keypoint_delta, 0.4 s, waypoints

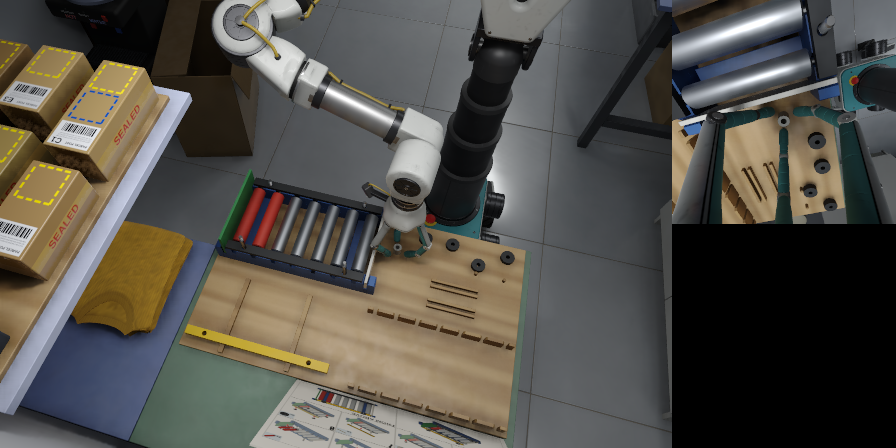R 120 961 481, 1 100 0, 88 -1 48, 33, tips 0 -23 200, 20 11 199, -20 11 199. Base. Camera 1765, -1 87 49, 100 2 0

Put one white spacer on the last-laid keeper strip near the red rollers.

R501501501516499508481499489t500512500i490494500m510495500 B500500500
